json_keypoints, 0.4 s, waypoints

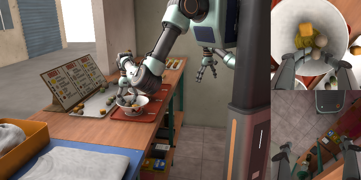R 389 -223 918, 0 0 -100, 0 100 0, 126, tips 0 -75 146, 12 74 147, -12 74 147. L 365 368 900, -1 0 -100, 31 95 0, 22, tips 0 20 145, 12 -18 147, -12 -19 146. Base. Camera -708 861 1380, 84 -42 -33, -47 -88 -5
{"right": {"points": [389.0, -222.5, 1037.5, 388.8, -295.6, 917.5, 388.8, -149.5, 917.5], "thumb": [0.0, -74.9, 145.6], "index": [11.5, 73.6, 146.7], "middle": [-11.5, 73.6, 146.7]}, "left": {"points": [365.8, 368.3, 1020.4, 371.8, 388.2, 900.4, 358.6, 348.4, 900.4], "thumb": [0.0, 20.1, 145.3], "index": [11.5, -18.3, 146.8], "middle": [-11.5, -19.4, 146.5]}, "base": [0.0, 0.0, 0.000]}

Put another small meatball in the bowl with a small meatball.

{"right": {"points": [388.8, -222.8, 1037.4, 388.7, -295.8, 917.4, 388.6, -149.7, 917.4]}, "left": {"points": [365.8, 368.7, 1018.6, 373.2, 392.3, 898.6, 357.6, 345.2, 898.7], "thumb": [0.0, 24.8, 145.5], "index": [11.5, -22.8, 147.0], "middle": [-11.5, -24.0, 146.7]}, "base": [0.0, -0.1, 0.000]}
